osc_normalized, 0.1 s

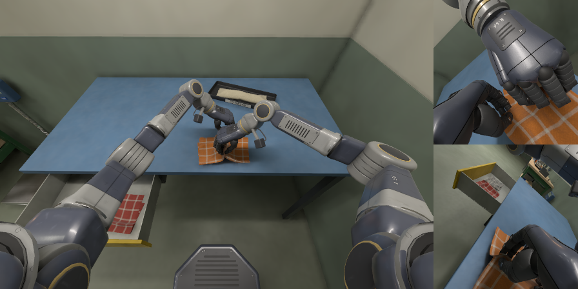R 493 -34 921, 0 5 -100, 1 100 5, 1, tips 16 42 122, 21 58 125, 4 58 124, -13 54 122, -28 56 110. L 597 -35 920, 0 -6 -100, 1 100 -6, 0, tips 17 -44 122, 21 -59 125, 4 -57 125, -12 -53 122, -28 -55 109. Base. Head 0 52. Camera 110 -1 1463, 61 0 -79, 0 -100 0

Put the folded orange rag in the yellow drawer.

[-0.006, 0.000, 0.064, -0.007, 0.000, 0.000, 1.00, 0.000, 0.000, 0.000, 0.000, 0.000, 0.000, 0.000, 0.000, 0.000, 0.000, 0.000, 0.000, 0.000, 0.000, 0.000, -0.005, 0.001, 0.063, 0.005, 0.000, 0.000, 1.00, 0.000, 0.000, 0.000, 0.000, 0.000, 0.000, 0.000, 0.000, 0.000, 0.000, 0.000, 0.000, 0.000, 0.000, 0.000, 0.000, 0.000, 0.000, 0.000, 0.000]
